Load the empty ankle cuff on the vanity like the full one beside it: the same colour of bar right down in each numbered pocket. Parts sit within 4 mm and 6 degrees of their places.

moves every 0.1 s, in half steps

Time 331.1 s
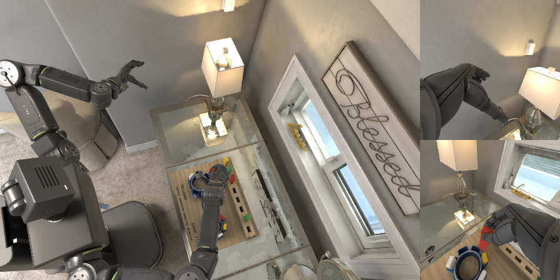C564 R520765338466587536574500567007t513529605i520549605m505548606r492535547l482535542e501709233 L450714418571562533519529406081t513510603i518411604m503410605r489410602l476412586e349690393

R467538532502492501500
R484532514
hold
hold
hold
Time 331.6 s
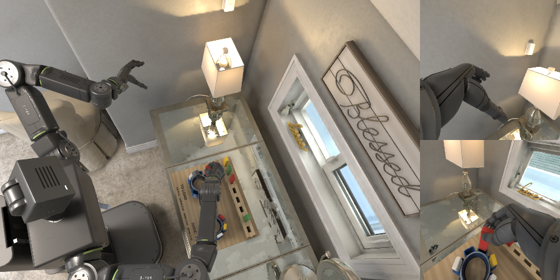C564 R518770341465587536572500569007t513529605i520549605m505548606r492535547l482535542e502711238 L450713417571562533519529406081t513510603i518411604m503410605r489410602l476412586e349690393

hold
R501502498500498500500
R502506496
R502514496
R502518496
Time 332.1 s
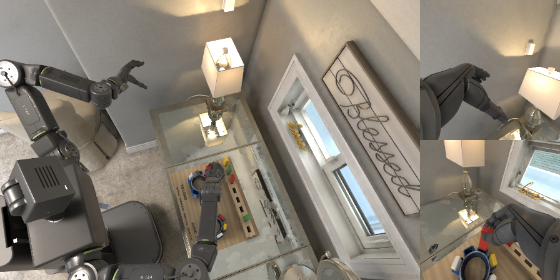C564 R518772341465587536572501570007t513529605i520549605m505548606r492535547l482535542e502712238 L450714417571562533519529406081t513510603i518411604m503410605r489410602l476412586e349690393

R499522497
R499524497
R497526496
R499524497
R499516497
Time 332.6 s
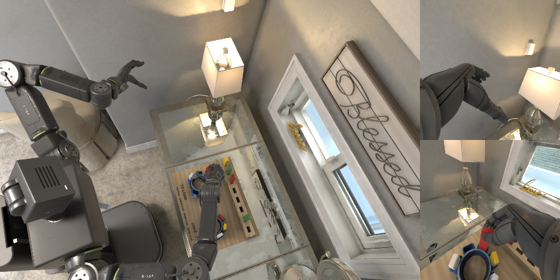C564 R518777341465587536572501570007t513529605i520549605m505548606r492535547l482535542e503715239 L450714417571562533519529406081t513510603i518411604m503410605r489410602l476412586e349690393

hold
R497502496
hold
hold
hold
R499518497
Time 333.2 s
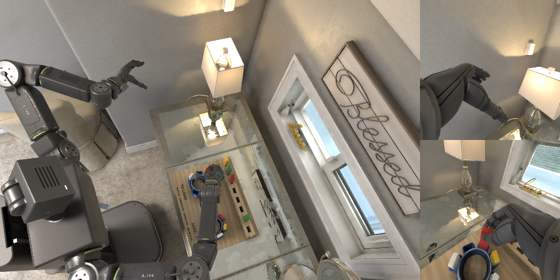C564 R518778341465587536572500570007t513529605i520549605m505548606r492535547l482535542e503715239 L450714417571562533519529406081t513510603i518411604m503410605r489410602l476412586e349690393

R497538496
R497558496
R497564496
R497562496
R496550498e501522516
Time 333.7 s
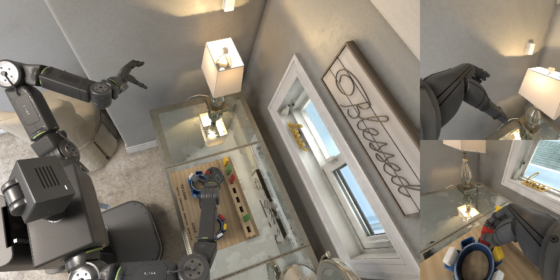C564 R518788341465587536572501570007t513529605i520549605m505548606r492535547l482535542e503721241 L450714417571562533519529406081t513510603i518411604m503410605r489410602l476412586e349690393

R497536496e501518512
R499524497e500512509
hold
hold
hold
